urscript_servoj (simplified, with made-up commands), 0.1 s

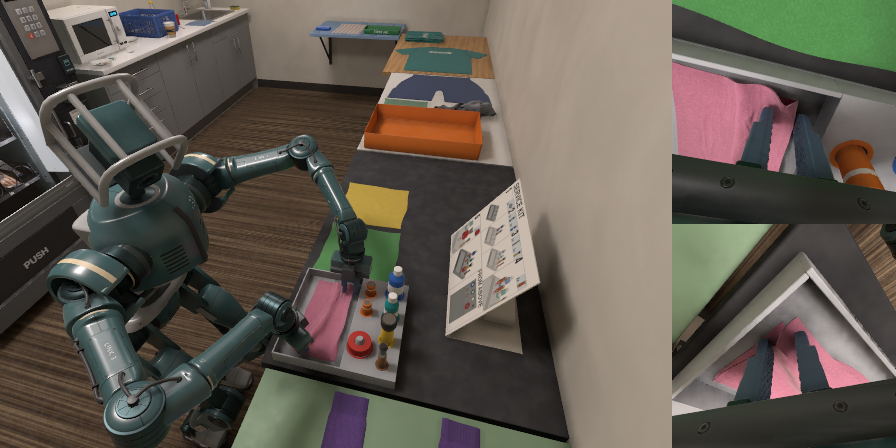R joints 89 39 -98 111 -97 68 14, 443 -87 22, 13 22 -97, -86 51 0, 22. L joints 104 26 -119 83 -69 66 -41, 524 122 26, -1 -11 -99, 100 0 -1, 21. Torso joints 294. Base. Camera 678 -567 863, -21 74 -64, 97 26 -2
right: servoj([1.5607, 0.6803, -1.7109, 1.9289, -1.6915, 1.1849, 0.2365])
right: rq_move(204)
left: servoj([1.8190, 0.4558, -2.0764, 1.4410, -1.2002, 1.1444, -0.7200])
left: rq_move(206)
set_torso([0.294])
set_base([0.000, 0.000, 0.0000])

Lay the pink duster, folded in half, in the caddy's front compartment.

right: servoj([1.5701, 0.6822, -1.7044, 1.9326, -1.6790, 1.1975, 0.2368])
left: servoj([1.8328, 0.4569, -2.0663, 1.4329, -1.1894, 1.1647, -0.7273])
